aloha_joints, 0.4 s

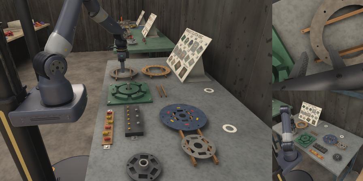R joints -46 41 88 0 51 49, 378 334 70, 0 0 -100, 5 100 0, 46. Torso joints 538. Base. Camera 386 -814 498, 6 89 -46, 100 -8 -3
[-0.809, 0.716, 1.529, 0.000, 0.896, 0.854, 0.42, 0.538, 0.000, 0.000, 0.000]

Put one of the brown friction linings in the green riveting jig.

[-0.809, 0.764, 1.542, 0.000, 0.834, 0.854, 0.42, 0.538, 0.000, 0.000, 0.000]
